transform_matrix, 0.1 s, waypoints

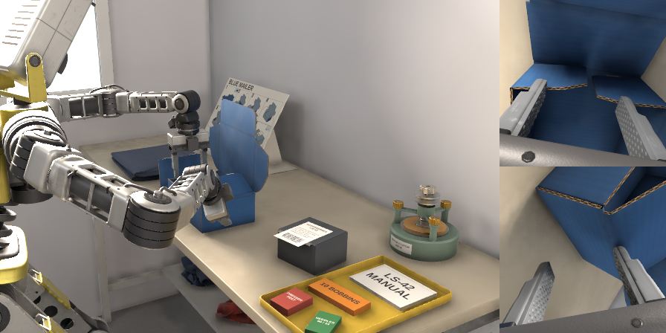R 471 -110 72, 50 59 -64, 6 71 70, 62. L 471 160 88, 1 -1 -100, 100 0 1, 71. Base. Camera -1 -1356 612, 38 87 -31, 92 -40 0
right matrix: -0.866 0.056 0.497 0.471 0.385 0.709 0.591 -0.110 -0.319 0.703 -0.636 0.072; gripper: 0.062
left matrix: -0.002 1.000 0.009 0.471 1.000 0.002 -0.006 0.160 -0.006 0.009 -1.000 0.088; gripper: 0.071
base: 0.000 0.000 0.000

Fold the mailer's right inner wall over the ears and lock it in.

right matrix: -0.868 -0.002 0.497 0.474 0.299 0.796 0.526 -0.065 -0.397 0.605 -0.690 0.087
left matrix: -0.001 1.000 -0.001 0.470 1.000 0.001 -0.006 0.161 -0.006 -0.001 -1.000 0.073; gripper: 0.057
